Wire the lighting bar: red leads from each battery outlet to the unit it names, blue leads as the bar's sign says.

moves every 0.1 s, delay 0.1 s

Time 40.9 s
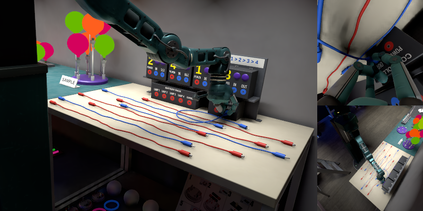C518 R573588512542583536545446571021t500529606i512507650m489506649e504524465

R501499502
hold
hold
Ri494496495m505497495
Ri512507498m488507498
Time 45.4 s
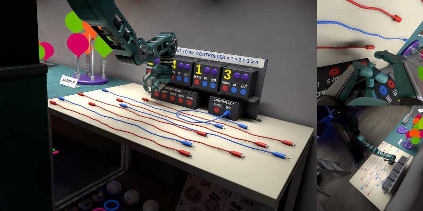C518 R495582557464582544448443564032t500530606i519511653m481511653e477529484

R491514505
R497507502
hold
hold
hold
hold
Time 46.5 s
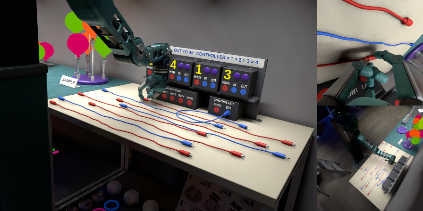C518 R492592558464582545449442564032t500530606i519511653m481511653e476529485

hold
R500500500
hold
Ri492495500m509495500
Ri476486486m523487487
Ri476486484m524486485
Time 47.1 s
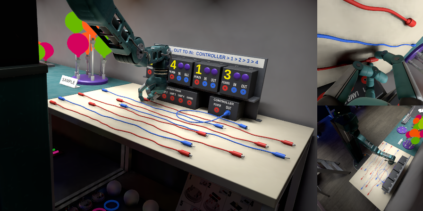C518 R492593558464582545449442564027t500530606i515509653m485509653e476529485

Ri477486483m523487483
Ri477487483m523487483
Rm523487483
hold
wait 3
R495486494
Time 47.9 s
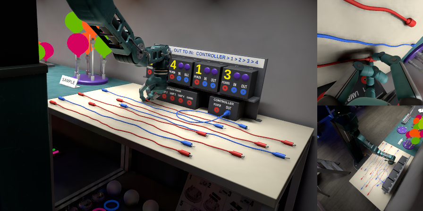C518 R492593558464582545449443564021t500530606i512507651m489506650e476529485

R489474488501500499500
R478473484504499498500
R468477482507497497500
R459485481509496497500
R453492482511494497500
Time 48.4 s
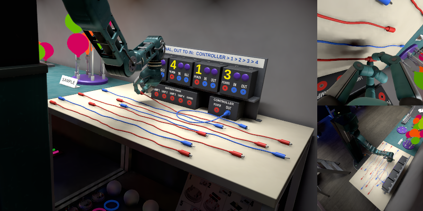C518 R482581552466580550445440559021t500529606i512507651m489506650e466544473

R450496483511493497500
R450497483511493497500
R450497483510494499500
R451498484509494500500
R460498484509495501500
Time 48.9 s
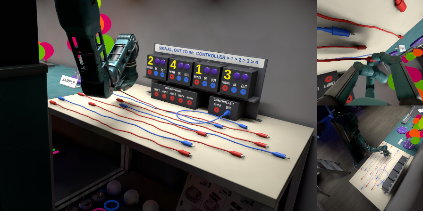C518 R455579544464571561436434540021t500530606i512507651m489506650e452557456

R474498485508498501500
R496499487507505502500
R518500490505512503500
R532500492504517504500
R536500494504518504500
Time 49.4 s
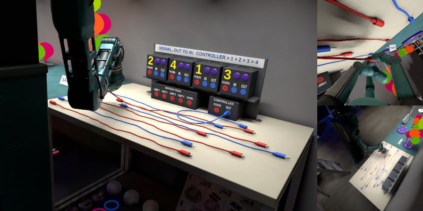C518 R451578537469562572441428537021t500529606i512507651m489506650e449561444

R536501494503518503500
R536501494503518503500
R536501494502518504500
R536501494502517504500
R536500495502517504500
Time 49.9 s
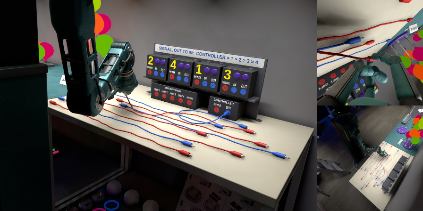C518 R471578534490556582461422549021t500530606i512507651m489506650e451562439

R535500495502518504500
R535500495502518504500
R534501495502518504500
R534500496502518505500
R535499496501518505500
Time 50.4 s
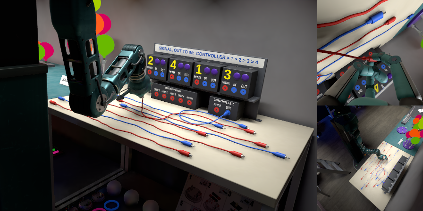C518 R490579531513553584484418555021t500529607i512507651m489506650e454562439

R535500496501517505500
R535500496501517505500
R534499496501518505500
R534499496500518506500
R533500498500517506500
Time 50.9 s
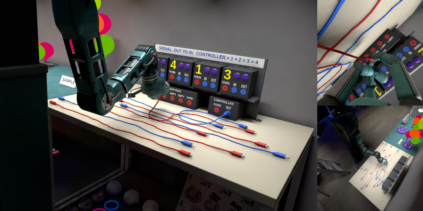C518 R510578528534554577510416554021t500530606i512507651m489506650e460560444

R532501499500517506500
R530504502498516507500
R529508506495514508500
R526513511491509509500
R522516515488504510500
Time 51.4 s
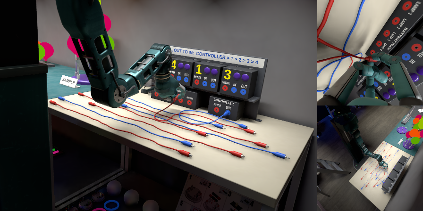C518 R527581528547562563536422551021t500529606i512507651m489506650e470554454

R516513514487501510500
R509508510488500509500
R505505507490500507500
R503504505492500506500
R502503503495500504500
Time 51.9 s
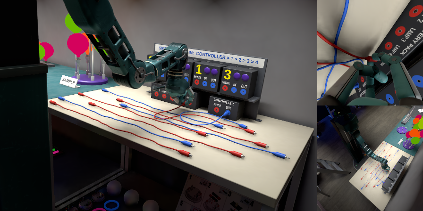C518 R533587534536580547549440564021t500530606i512507651m489506650e481542468

hold
hold
R499499500
hold
hold
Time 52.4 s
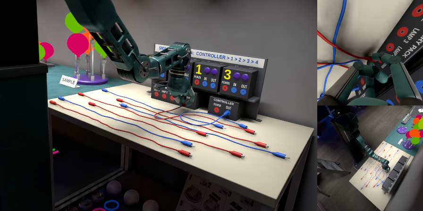C518 R533588534534583545550444566021t500529606i512507651m489506650e482541469

hold
hold
hold
R503499503497499502500
R505497506495499504500
R505497506496500503500
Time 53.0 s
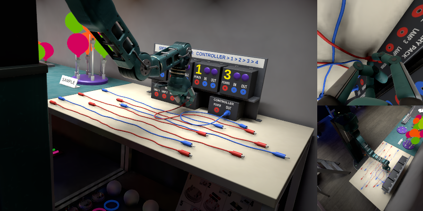C518 R534587535531585542551447568021t500530606i512507651m489506650e484537472

R504499505498500501500
R502500504
R502499503
R502500503
R503500503
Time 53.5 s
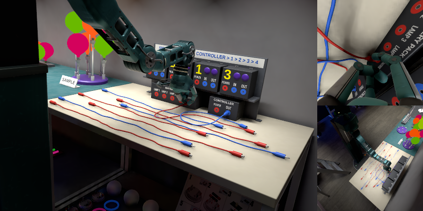C518 R535587537530586541552449569021t500530606i512507651m489506650e486533474

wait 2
R501499502
R501499502
hold
R501499502
R502499504
R504499506
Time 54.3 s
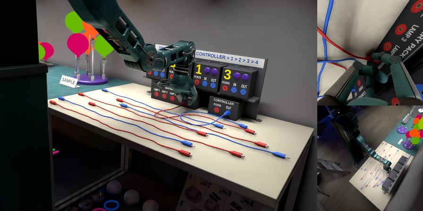C518 R536587537530586540552449569021t500530606i512507651m489506650e487532475

R505499507
R505499508
R505499508
R505500507
hold
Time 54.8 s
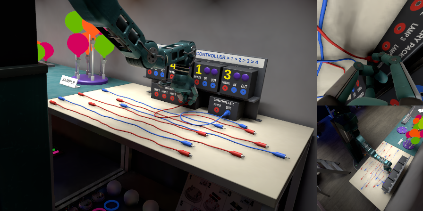C518 R537587538530587540552450569021t500530606i512507651m489506650e488530476

hold
hold
R503499505
R502499503
R501499502
R501499501
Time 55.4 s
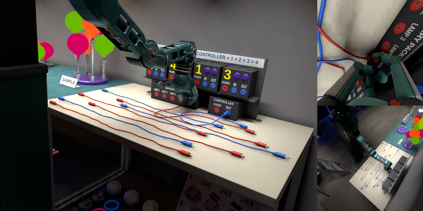C518 R537587538530586540552450569021t500529606i512507651m489506650e487531476

hold
hold
Ri494497495m506496494
Ri512507498m488507498
hold
Ri512507497m488507497
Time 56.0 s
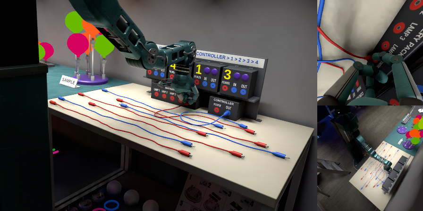C518 R537587539531586541551449569031t500530606i519511648m483510647e487531476

Ri505503502m494503502
Ri500500505m500500504
Ri490494503m502499504
Ri488493502m503498502
Ri492495501m503498501
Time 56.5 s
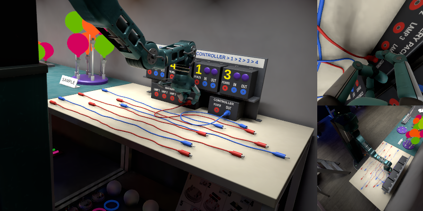C518 R537587539531586541551449569032t500530606i516509652m479512651e487531476

Ri501501501m502499501
Ri507504500
Ri511506499
Ri505503500
R499500500501500499500i500500501m501500501
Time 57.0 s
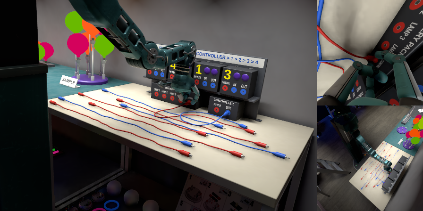C518 R537587539531586541551449569035t500530606i521512652m481511652e487531476

R498498499505500496500i497498501
R497494496509500493500i496497500
R494484491512500491500i498499500
R491475486514500490500
R492474480514502490500
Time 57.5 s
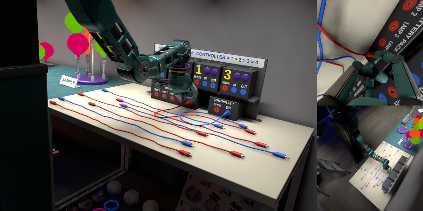C518 R535580536541574554544432559031t500530606i518510653m481511653e479544465

R496478475513505491500i501500500
R501487474510510494500
R505495476507515498500
R506499481505518501500
R507501485505518502500
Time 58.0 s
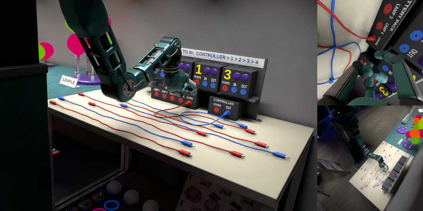C518 R535574523558560554547420538032t500530606i518511653m481511653e472554453

R510501486505518503500
R514501483504518503500
R518501482502519503500
R522501481501519503500
R525500480500518503500
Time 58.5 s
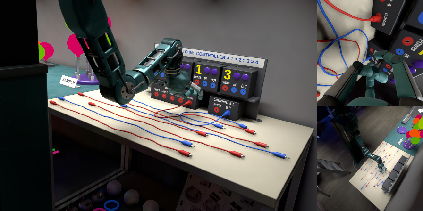C518 R544574514571561536560421514032t500530606i519511653m481511653e473554452

R528500479499518504500
R532500479498518504500
R533499480497518504500
R531499482497518505500
R528499484497517506500
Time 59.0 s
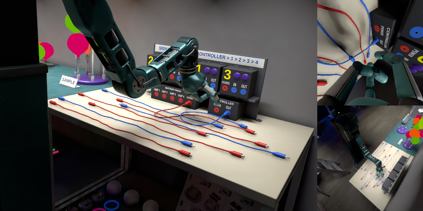C518 R560574502573567509568427495032t500530606i519511653m481511653e483548456

R526499485496517506500
R526499486495517506500
R527500486495517506500
R527502485496517505500
R526506485498517502500
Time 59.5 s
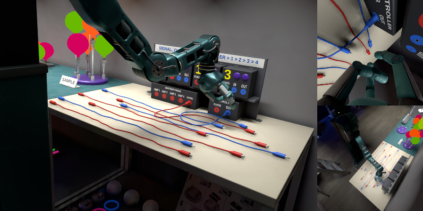C518 R574575493564574481571433478032t500530606i519511653m481511653e497534461

R525510485499515500500
R524517483500509499500
R522522483
R517522486
R511516491
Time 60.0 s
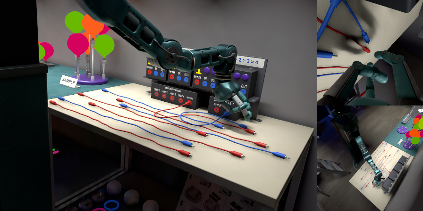C518 R585584484561574471567433469032t500530606i519511653m481511653e506526460

R505509496
hold
hold
R499500500
hold
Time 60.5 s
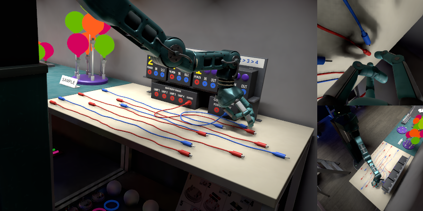C518 R586586483561574472567433469032t500530606i519511653m481511653e507525459

hold
Ri505503500m495503500
hold
hold
hold
hold
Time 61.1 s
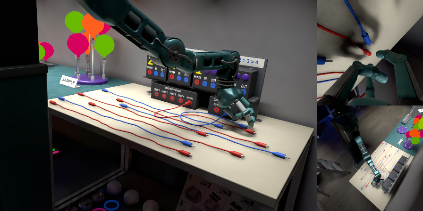C518 R586586483561574472567433469040t500530606i523514653m476514653e507526459

hold
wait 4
R500508500500501501500
R500516500
R501517500500501500500
R501513500
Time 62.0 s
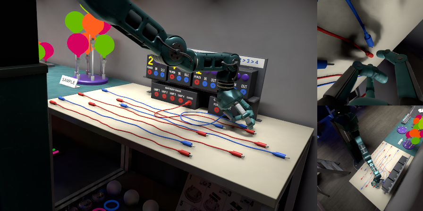C518 R586591483560575471567433468040t500530606i523514653m476514653e508523460

R500507501
hold
hold
hold
hold
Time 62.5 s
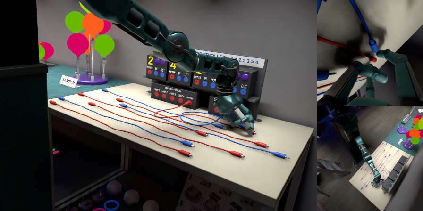C518 R587593483560574471567433468040t500530606i523514653m476514653e509521461

R500501499
hold
R500500500
hold
hold
Ri491495500m508495500
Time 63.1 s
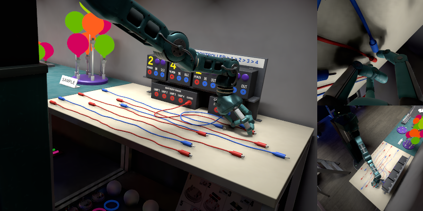C518 R587593483560574471567433468040t500530606i523514653m476514653e509521461

Ri489493500m512493500
hold
hold
Ri493496498m505497499
Ri492495497m506496498
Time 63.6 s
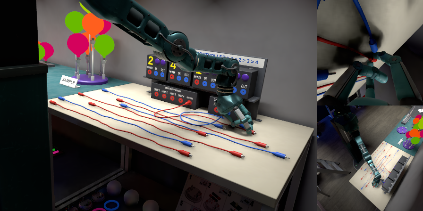C518 R587593483560574471567433468026t500530606i514508654m486508654e509521461

Ri490494496m508495496
Ri490494495m510494495
Ri490494494m511494493
Rm512493493
Ri490494493m513493491
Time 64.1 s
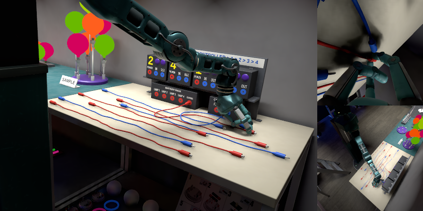C518 R587593483561574471567433468023t500530606i512507653m487508653e509521461

Rm513492491
Ri500500496m504498494
Ri506504497m499501497
Ri511506498m493504499
Ri514508500m488507503
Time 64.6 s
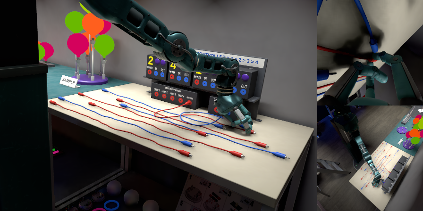C518 R586594483560574471567433468025t500530606i516509649m487507649e509521461

Ri507504503m491505504
Ri499499503m498501503
Ri494497502m502499501
Rm503498500
hold
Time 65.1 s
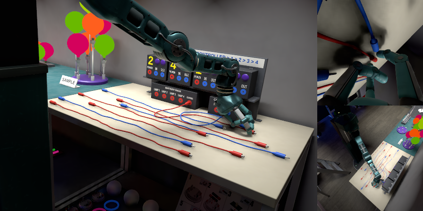C518 R587593483560574471567433468035t500530606i521512652m480512653e509521461

Ri498499500
hold
hold
hold
hold
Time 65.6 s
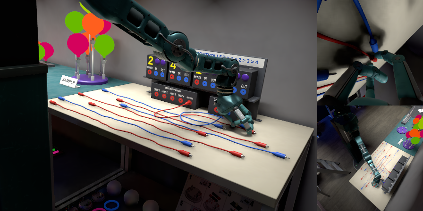C518 R587593483560574471567433468032t500530606i519511652m481511652e509521461

Ri491495500m508495500
Ri477487487m523487487
Ri477487486m524486486
Ri477487483m523487483
Ri477487482m523487483
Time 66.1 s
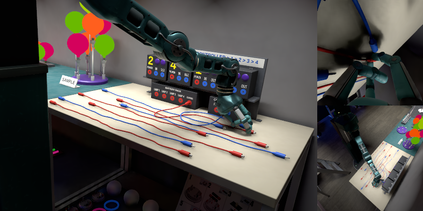C518 R587593483560574471567433468021t500530606i511506650m487507651e509521461

hold
hold
hold
hold
R498486500
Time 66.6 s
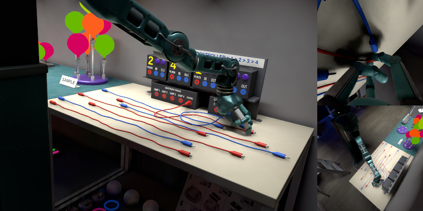C518 R587593483560574471567433468021t500530606i510506649m487507651e509521461

R495473501
R490471504500495500500
R486478506500490500500
R483485506500486500500
R483491506500483499500
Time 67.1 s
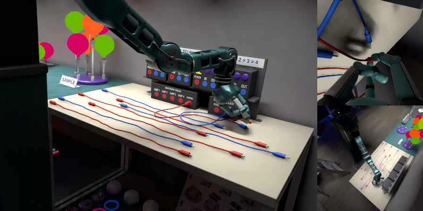C518 R582582485563575478570433474021t500530606i510506649m487507651e501533458

R484495505500482499500
R485497504500482499500
R484497505501483498500
R482498506501483497500
R482498507501483496500
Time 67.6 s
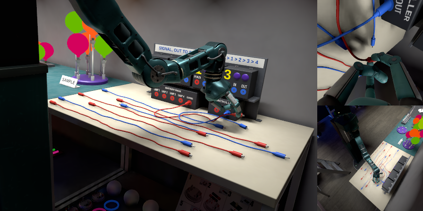C518 R573579488568573500573432497021t500530606i510506649m487507651e492543453

R483498508501483496500
R484498508501483496500
R485499509501482496500
R486499509500482497500
R487499510500482498500
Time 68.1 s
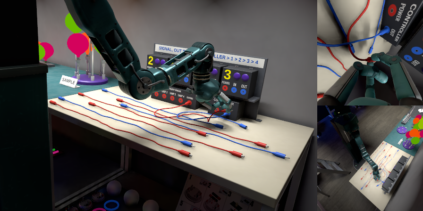C518 R565579494570568524565426519021t500530606i510506649m487507651e484550449

R487499511499482498500
R489500511499483498500
R491500510499483499500
R494500508498482499500
R495501509498482499500
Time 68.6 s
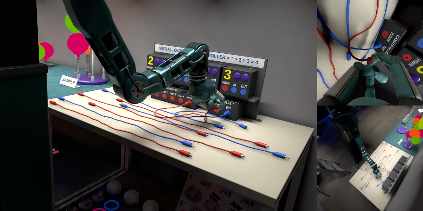C518 R559578500560566544553425540021t500530606i510506649m487507651e482551447

R495503511498482500500
R496505513497483501500
R499507515496485502500
R503513521496491505500
R507518525496497507500
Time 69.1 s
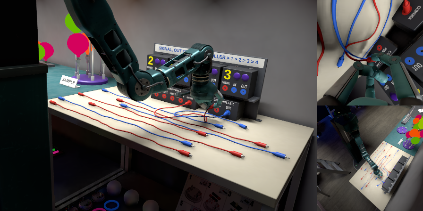C518 R557581507544570556539429558021t500530606i510506649m487507651e487547451

R508518521496500505500
R507514513498500502500
R503507506
hold
hold
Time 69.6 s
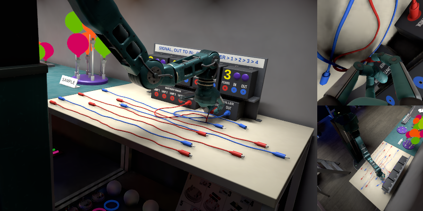C518 R560588515538575554543434561021t500530606i510506649m487507651e492542456

hold
R500501500
hold
hold
hold
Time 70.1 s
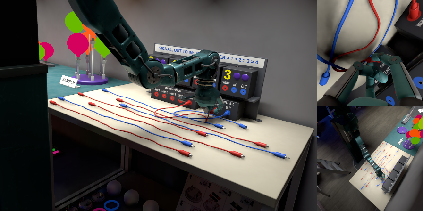C518 R560588515538575554543434561021t500530606i510506649m487507651e492542456

hold
hold
hold
hold
hold
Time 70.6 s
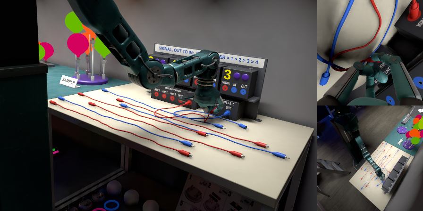C518 R560588515538575554543434561021t500530606i510506649m487507651e492542456

R502499502499501501500
R503498505498502502500
R503498506
R503499505
R503500503
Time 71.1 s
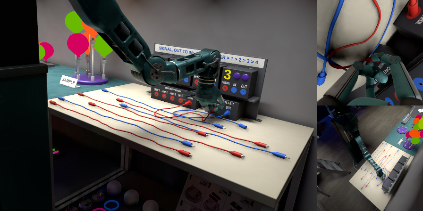C518 R561588516538576552545436562021t500530606i510506649m487507651e494539458

R503499503
R502500503
R502500504
hold
hold
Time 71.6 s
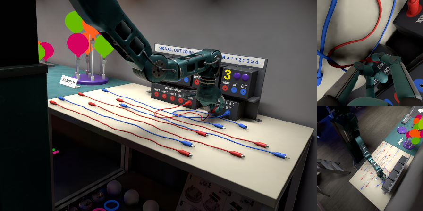C518 R562588517538577552545436562021t500530606i510506649m487507651e495538459

R503500505
R504500507
R505500508
R506500508
R506500508
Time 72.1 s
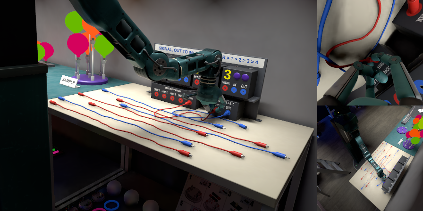C518 R562588518538577552546436562021t500530606i510506649m487507651e496536460

R505500508
R504500507
hold
hold
hold
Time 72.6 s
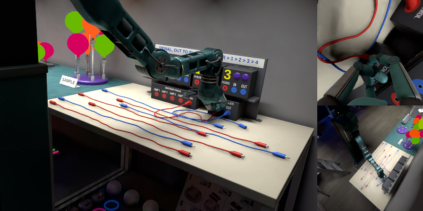C518 R564587520539576552545435561011t500530606i503502644m492504647e497535461

R498504500
R496504498
hold
hold
R500500500500500500500
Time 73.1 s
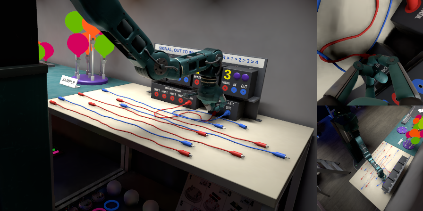C518 R563587519539576552545435561011t500530606i503502644m492504647e496536460

hold
hold
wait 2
Ri491495496m511494495
Ri514508508m490506505
hold
